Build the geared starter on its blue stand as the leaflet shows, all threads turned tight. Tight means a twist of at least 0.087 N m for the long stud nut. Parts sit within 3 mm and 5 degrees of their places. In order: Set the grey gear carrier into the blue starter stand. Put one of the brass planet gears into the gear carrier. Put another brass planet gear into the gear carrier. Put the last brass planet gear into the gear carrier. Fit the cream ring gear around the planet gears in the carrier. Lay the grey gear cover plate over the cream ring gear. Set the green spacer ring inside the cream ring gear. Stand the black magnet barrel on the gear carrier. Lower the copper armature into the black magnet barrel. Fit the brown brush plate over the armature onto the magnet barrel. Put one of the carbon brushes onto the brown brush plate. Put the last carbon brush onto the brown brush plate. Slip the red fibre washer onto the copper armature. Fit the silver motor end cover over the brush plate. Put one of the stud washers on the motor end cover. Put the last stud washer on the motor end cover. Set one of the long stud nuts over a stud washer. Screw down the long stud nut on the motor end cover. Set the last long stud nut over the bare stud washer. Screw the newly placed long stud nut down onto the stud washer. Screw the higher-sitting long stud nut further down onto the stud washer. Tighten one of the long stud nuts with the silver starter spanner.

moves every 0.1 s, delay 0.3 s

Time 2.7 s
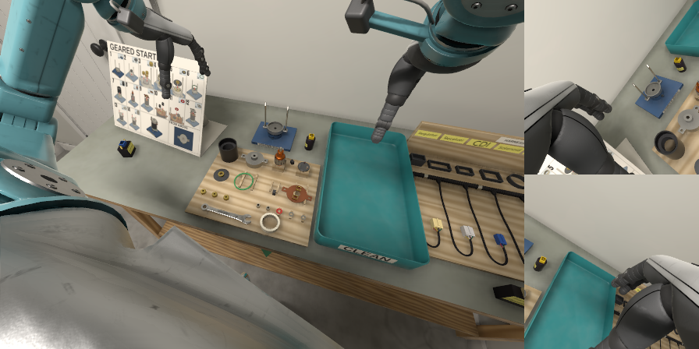C552 R552551322500600500555500584096t515488623i521606624m504606625e596515257 L459558361500600500445500416096t515512623i521394624m504394625e397558317

hold
R500498500 L500498500
R500495500e499501501 L500495500e499494499
R500489499e499500502 L500490500e498488498
R499484499e498496501 L500484499e497481497
R499480499e497490500 L499480499e497476497
R500476500e496486500 L499476500e496472497
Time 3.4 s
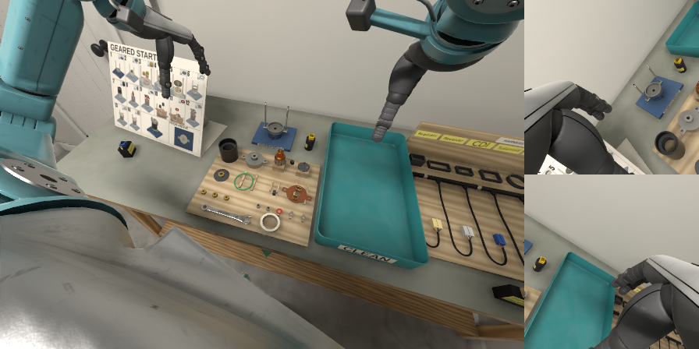C552 R552551322500600500555500584096t515488623i521606624m504606625e596516257 L459558362500600500445500416096t515512623i521394624m504394625e397558317

R500473500e496485500 L500472500e496468498
R500474500e496484499 L501473500e496469498
R500479500e497484499 L500478500e497475497
R500479500e497484499 L500479500e497476497
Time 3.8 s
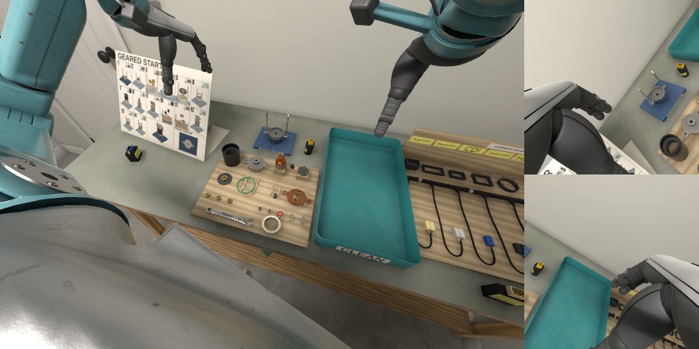C552 R553550323500600500555500584096t515488623i521606624m504606625e596521260 L460557363500600500445500416096t515512623i521394624m504394625e397556318

R500478501e497483499 L500478500e497475497
R500477500e497483499 L500477500e497474497
R500478500e497483499 L500478500e498474498
R500481500e498484499 L500480500e498478498
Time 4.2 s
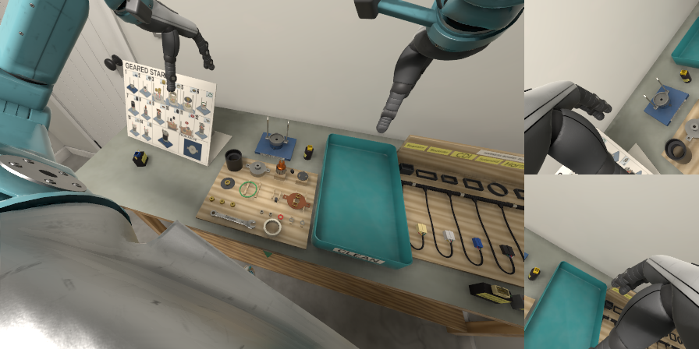C552 R554549325500600500555500584096t515488623i521606624m504606625e596523261 L461556365500600500445500416096t515512623i521394624m504394625e397553319

R500482500e498485499 L501482501e499480498
R500478500e498483499 L501478501e498476498
R500477500e498482499 L500478500e498475498
R500479500e498483500 L500478500e498476498
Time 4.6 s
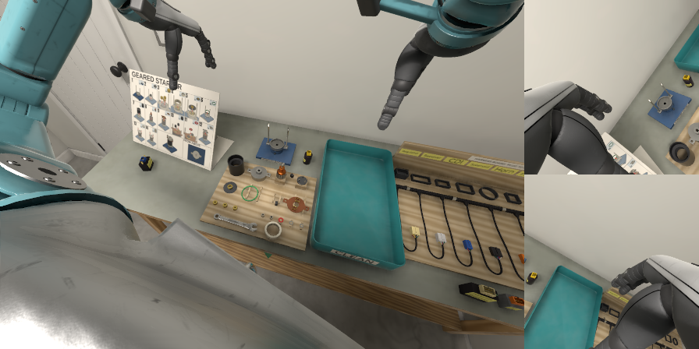C552 R555549327500600500555500584096t515488623i521606624m504606625e596525262 L462556367500600500445500416096t515512623i521394624m504394625e397552319

R500479500e498484500 L500479500e499476498
R500477501e498482500 L500477501e498474498
R500477501e497482500 L500477500e498474498
R500479500e498483500 L500478500e499476499
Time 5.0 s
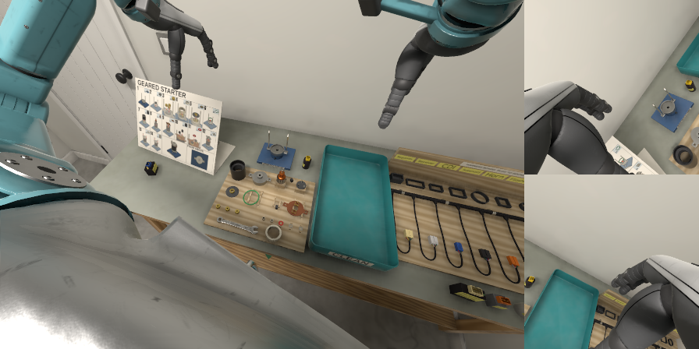C552 R556549328500600500555500584096t515488623i521606624m504606625e596527263 L463556368500600500445500416096t515512623i521394624m504394625e397551320

R500479500e498484500 L500479500e499478499
R501480500e498485501 L500480500e499478499
R500480500e498486501 L500480500e499478499
R500480500e497487501 L501480500e499477499
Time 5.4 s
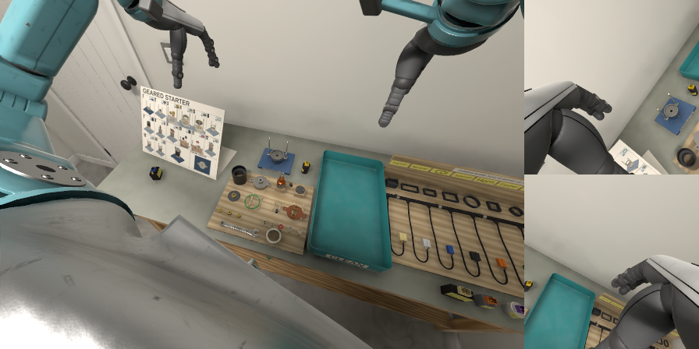C552 R556549329500600500555500584096t515488623i521606624m504606625e595529264 L464556369500600500445500416096t515512623i521394624m504394625e397550320

R500482500e497488502 L501482500e499479498
R500487500e498491501 L500486500e498482497
R500492501e498497502 L500492501e497488497
R500497500e497503501
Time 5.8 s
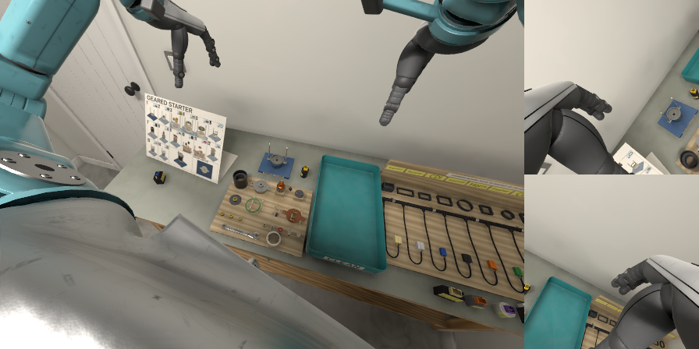C552 R557550329500600500555500584096t515488623i521606624m504606625e594532265 L464557369500600500445500416096t515512623i521394624m504394625e397549320

hold
L500499500
hold
hold
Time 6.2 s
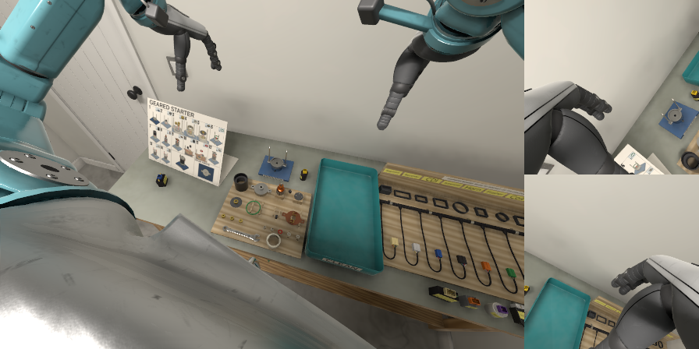C552 R557552330500600500555500584096t515488623i521606624m504606625e594535266 L464559370500600500445500416096t515512623i521394624m504394625e397548320

hold
B500501496
B500503486
B500506472
B499509458
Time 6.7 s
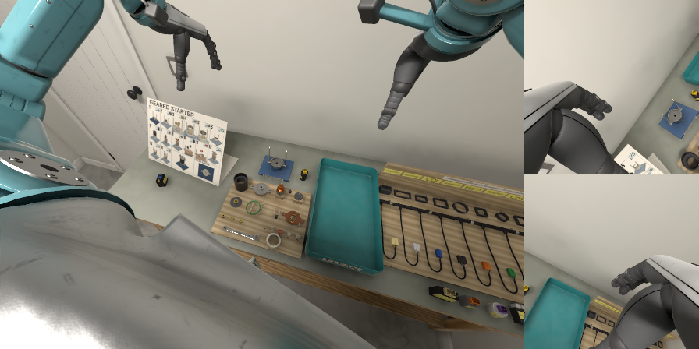C552 R557551330500600500555500584096t515488623i521606624m504606625e594535266 L464558370500600500445500416096t515512623i521394624m504394625e397548320

R500500501 B499512447
B499514438
B500516431
B500517427
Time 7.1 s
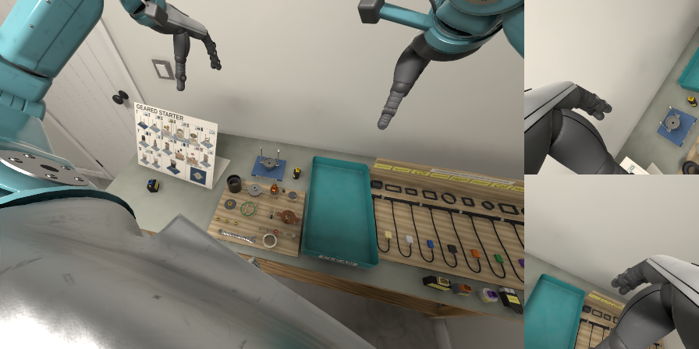C552 R557551330500600500555500584096t515488623i521606624m504606625e594535266 L464558370500600500445500416096t515512623i521394624m504394625e397548320

B500517427
B499516429
B499514433
B499513440
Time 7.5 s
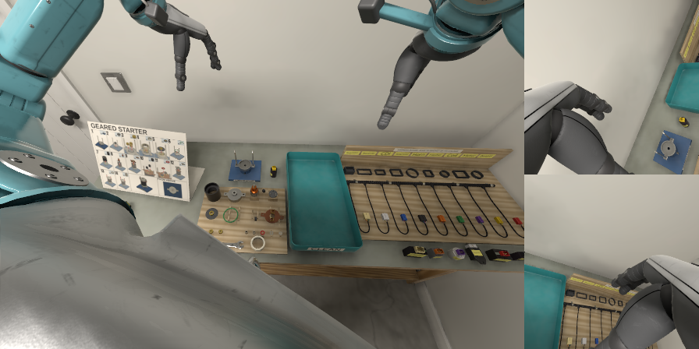C552 R557551330500600500555500584096t515488623i521606624m504606625e594535266 L464558370500600500445500416096t515512623i521394624m504394625e397548320

B500511451
B500509463
B500505476
B500502489
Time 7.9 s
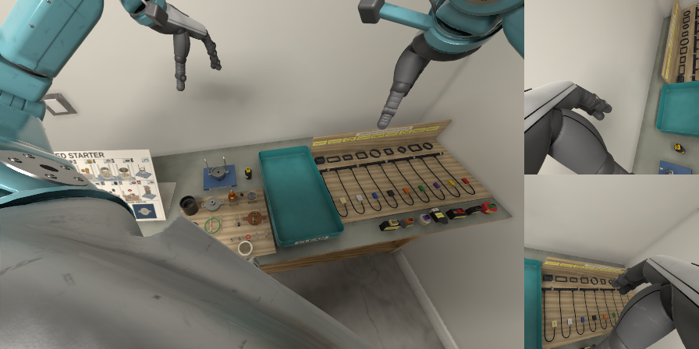C552 R557551330500600500555500584096t515488623i521606624m504606625e594535266 L464558370500600500445500416096t515512623i521394624m504394625e397548320

hold
hold
hold
hold
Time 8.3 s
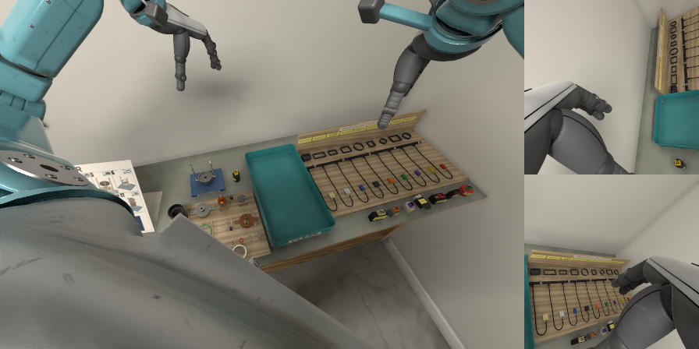C552 R557551330500600500555500584096t515488623i521606624m504606625e594535266 L464558370500600500445500416096t515512623i521394624m504394625e397548319

hold
hold
hold
Li499500500m500505500
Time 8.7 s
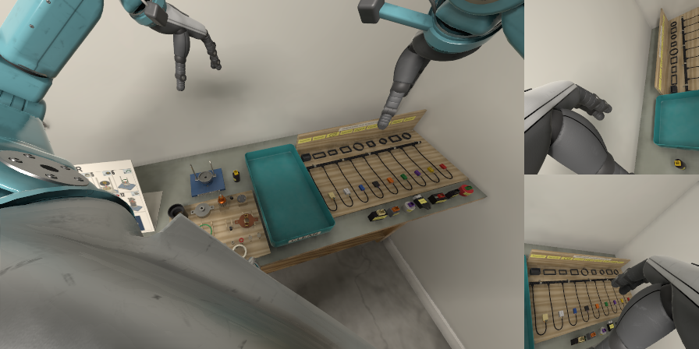C552 R557551330500600500555500584096t515488623i521606624m504606625e594535266 L464558370500600500445500416096t515512623i521394624m504394625e397548320

Li497500500m500529496
Li495500500m501554477
Li495500500m502554460
Lm502533454
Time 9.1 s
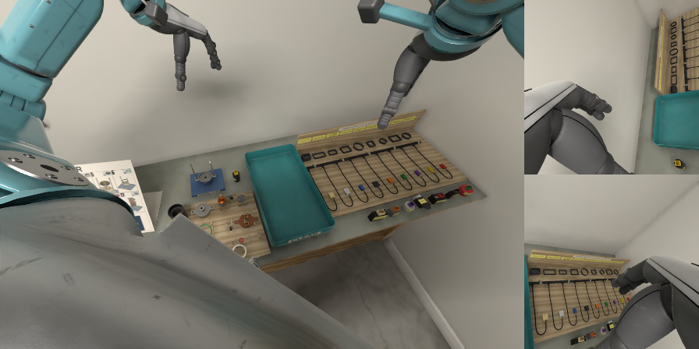C552 R557551330500600500555500584096t515488623i521606624m504606625e593535266 L464558370500600500445500416096t515512623i521394624m504395625e397548320

Lm501512470
hold
Lm500501496
hold
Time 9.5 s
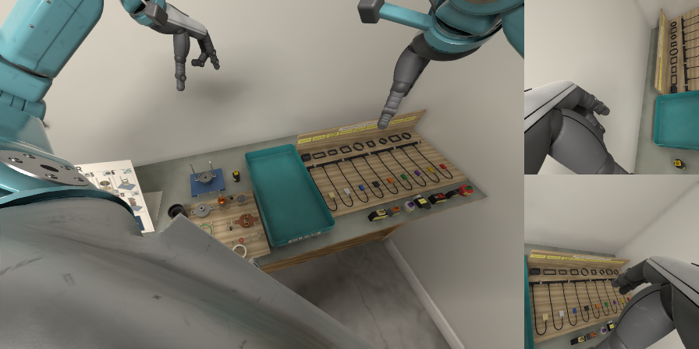C552 R557551330500600500555500584096t515488623i521606624m504606625e594535266 L464558370500600500445500416072t515512623i516395624m506454588e397548320

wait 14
L500501501
L500505503500498500500
L501512506499495499500e503510501
L502520511498492499500e508518504
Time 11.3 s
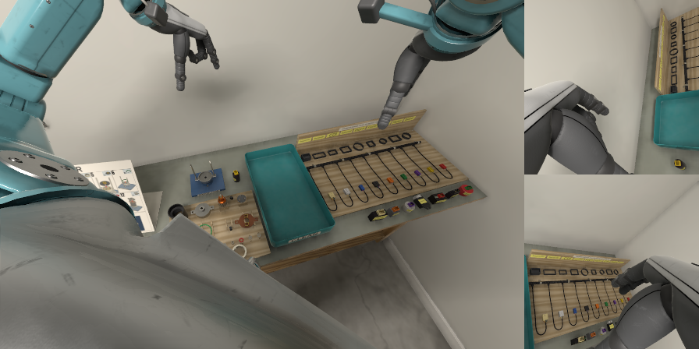C552 R557551330500600500555500584096t515488623i521606624m504606625e594535266 L464558370500600500445500416071t515512623i515395624m506457574e397548320

L503530515498489498500e512527504
L504539517498486498500e514533502
L505548517497482498500e517538500
L505555515497479498500e520542497
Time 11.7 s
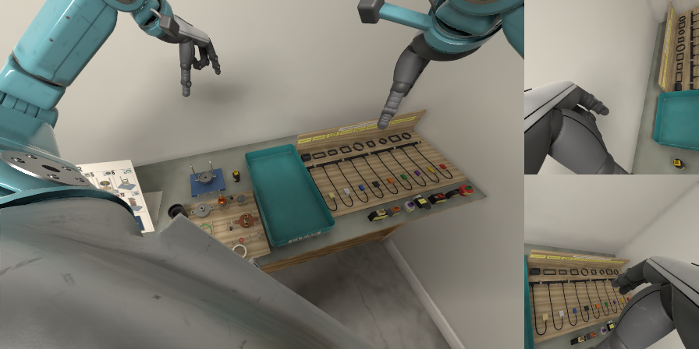C552 R557551330500600500555500584096t515488623i521606624m504606625e594535266 L465564373501600498452499412071t515512623i515395624m506457574e398552320

L506562511497478499500e523547493
L507567506497476500500e527549488
L508570500497475500500e530550482
L509570492498474501500e531549476
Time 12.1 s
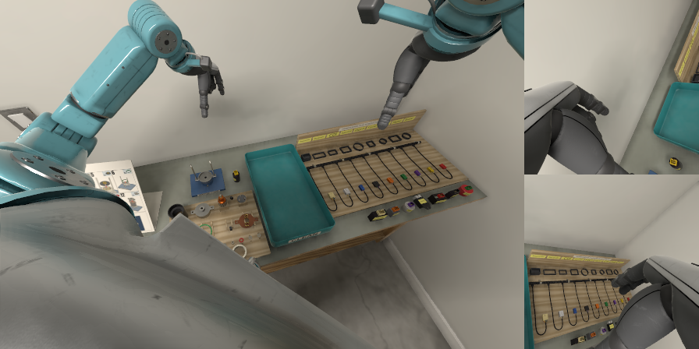C552 R557551330500600500555500584096t515488623i521606624m504606625e594535266 L467585380505600495477496403071t515512623i515395624m506457574e405567320

L509569484498474502500e532547471
L509565478499475503500e533543467
L510559473500476503500e533538463
L510551469501478504500e531532462
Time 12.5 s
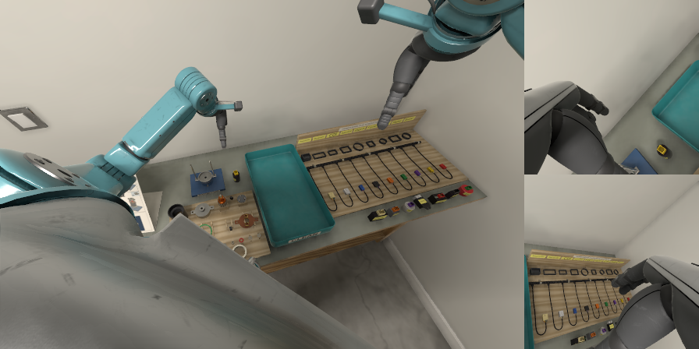C552 R557552330500600500555500584096t515488623i521606624m504606625e594535266 L470614378508599492513491401071t515512623i515395624m506457574e417588313

L509543467502480504500e529526462
L509535467503483504500e527521464
L508527470503485504500e524516467
L507520474502488504500e520511473
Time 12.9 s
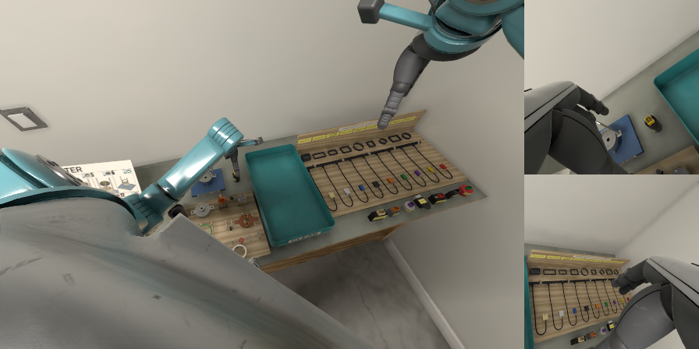C552 R557551330500600500555500584096t515488623i521606624m504606625e594535266 L474638367506600494545492411071t515512623i515395624m506457574e430604299

L505514479502491503500e516507479
L504509486502494502500e511505485
L502505492501497501500
hold
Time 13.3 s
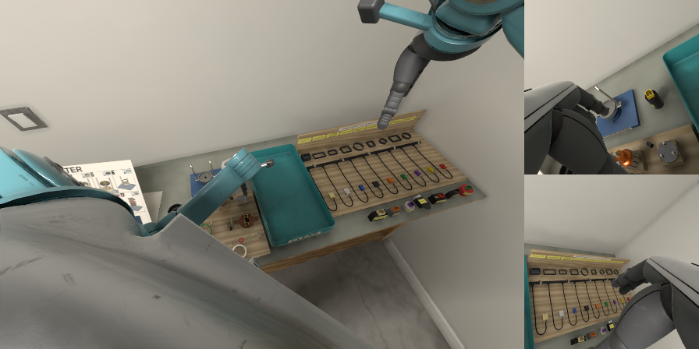C552 R557551330500600500555500584096t515488623i521606624m504606625e593535266 L477648355501600499562498422071t515512623i515395624m506457574e440611285

hold
L500500500
hold
hold
hold
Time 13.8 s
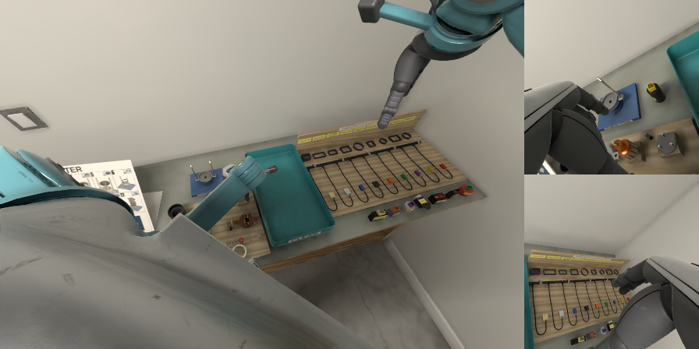C552 R557551330500600500555500584096t515488623i521606624m504606625e593535266 L478650352500600500565500424071t515512623i515395624m506457574e443612281

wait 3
L500506502500503500500t500498501i500508502
L500512505500506500500t500493502i500513502
L500517506500508500500t500488501i500516501
L501518507500508500500t500488501i500512500
L501519507500509500500t500490500i500510500
L501518507500509500500i500511500
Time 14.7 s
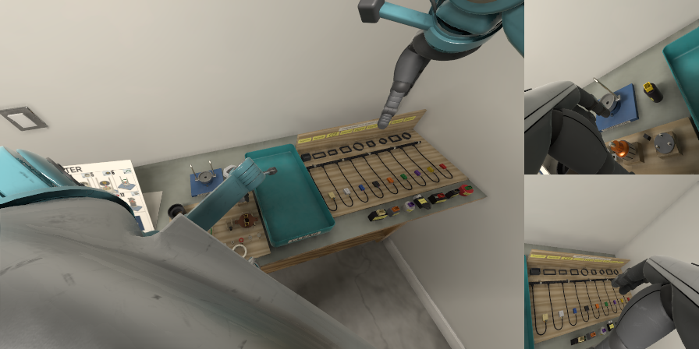C552 R557551330500600500555500584096t515488623i521606624m504606625e593535266 L478652353500600500562500422066t515510624i515401625m506457574e442612281

L500518506500509500500t500496499i500505500
L500518507500509500500t500492499i500504500
L500519507500509499500t500490500i500502500
L501518507500509499500t500491500
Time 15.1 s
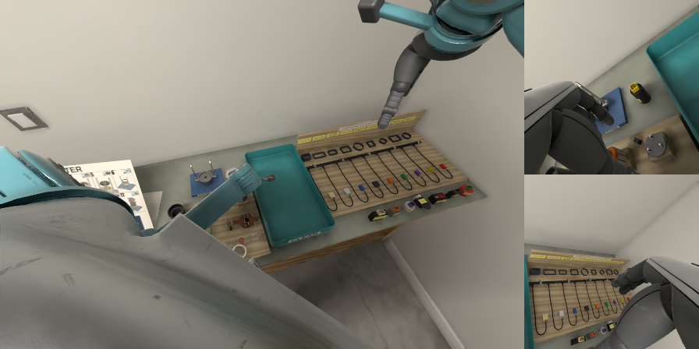C552 R557551330500600500555500584096t515488623i521606624m504606625e593535266 L478660356500600500552500415045t515497625i515417626m506457574e440611282

L501518506500509500500t500492500i500512499m500500499
L501518507500509500500t500501500i500501500m500499500
L500517507500508500500t500497500i500503500m500499500
L500514506500507500500t500500499i500495500m500500501
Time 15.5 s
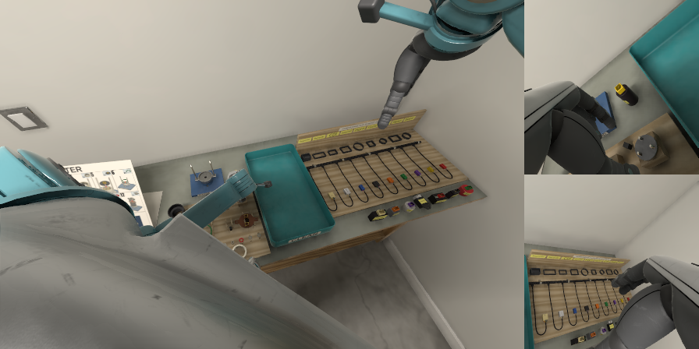C552 R557551330500600500555500584096t515488623i521606624m504606625e594535266 L479668359500600500541500409034t515488625i515421626m506457574e437611284

L501508503500505499500t500499500
hold
hold
hold
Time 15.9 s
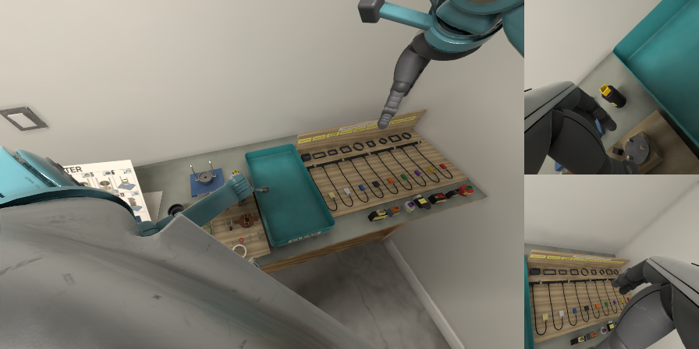C552 R557551330500600500555500584096t515488623i521606624m504606625e594535266 L479675361499600499529500404029t515485625i515425625m506456574e437610286

L499508500
L499516501
L500519501
L501518500
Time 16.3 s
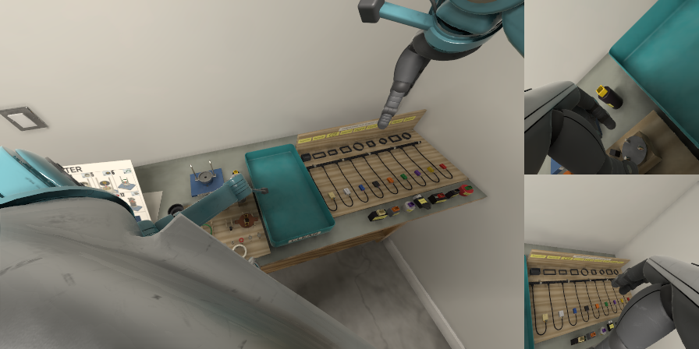C552 R557551330500600500555500584096t515488623i521606624m504606625e593535266 L479675362500600499528499404031t515485625i515422625m506456575e436610286

L500514499e504499503
L500509500e501499503
hold
L500502500
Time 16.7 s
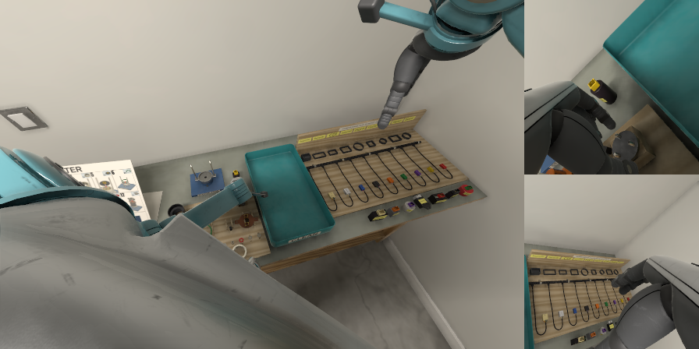C552 R557551330500600500555500584096t515488623i521606624m504606625e593535266 L479682362500600499528499404030t515485625i515422625m506456575e439610286

hold
hold
hold
Lt500494500i500505500
hold
